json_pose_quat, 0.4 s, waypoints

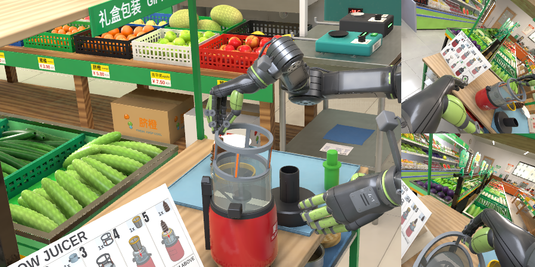R 556 -42 336, 25 26 -93, 94 -27 18, 0, tips 16 38 124, 22 53 126, 6 52 125, -12 46 122, -28 49 109. L 333 286 346, 15 -88 -45, -89 -32 32, 96, tips 15 12 123, 21 -106 124, 4 -106 125, -13 -107 122, -28 -104 102. Base. Camera 453 1290 905, 10 -91 -40, -99 -8 -6
{"right": {"position": [0.556, -0.042, 0.336], "rotation": [0.027, -0.776, -0.602, -0.185], "gripper": 0.000, "thumb": [0.016, 0.038, 0.124], "index": [0.022, 0.053, 0.126], "middle": [0.006, 0.052, 0.125], "ring": [-0.012, 0.046, 0.122], "little": [-0.028, 0.049, 0.109]}, "left": {"position": [0.333, 0.286, 0.346], "rotation": [0.407, 0.740, -0.419, 0.332], "gripper": 0.096, "thumb": [0.015, 0.012, 0.123], "index": [0.021, -0.106, 0.124], "middle": [0.004, -0.106, 0.125], "ring": [-0.013, -0.107, 0.122], "little": [-0.028, -0.104, 0.102]}, "base": [0.000, 0.000, 0.000]}

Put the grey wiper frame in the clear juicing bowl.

{"right": {"position": [0.564, -0.046, 0.306], "rotation": [0.074, -0.783, -0.596, -0.160], "thumb": [0.021, 0.079, 0.100], "index": [0.018, 0.025, 0.111], "middle": [0.005, 0.039, 0.117], "ring": [-0.011, 0.043, 0.120], "little": [-0.027, 0.049, 0.109]}, "left": {"position": [0.333, 0.285, 0.346], "rotation": [0.405, 0.742, -0.416, 0.334]}}
